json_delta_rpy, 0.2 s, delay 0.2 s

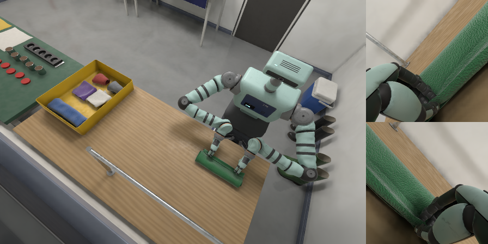R 466 -92 824, 30 0 -95, 95 -1 30, 1, tips 13 36 103, 17 49 105, 3 49 104. L 467 88 825, 30 0 -95, -95 1 -30, 1, tips 14 -36 102, 18 -49 105, 4 -49 104. Base. Camera 940 -118 1832, -48 -21 -85, -53 84 10

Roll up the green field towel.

{"right": {"position": {"x": -0.9, "y": 0.6, "z": 1.2}, "rotation": {"roll": 0.0, "pitch": 2.3, "yaw": 0.0}, "grip": 0.07, "thumb": {"thumb_x": -1.7, "thumb_y": -15.7, "thumb_z": 4.6}, "index": {"index_x": -0.1, "index_y": 10.6, "index_z": 3.8}, "middle": {"middle_x": -0.2, "middle_y": 5.6, "middle_z": 2.3}}, "left": {"position": {"x": -1.3, "y": 0.2, "z": 1.0}, "rotation": {"roll": -0.1, "pitch": 2.4, "yaw": 0.0}, "grip": 0.08, "thumb": {"thumb_x": -1.4, "thumb_y": 15.2, "thumb_z": 4.5}, "index": {"index_x": 0.4, "index_y": -9.4, "index_z": 2.6}, "middle": {"middle_x": 0.0, "middle_y": -5.6, "middle_z": 1.7}}}
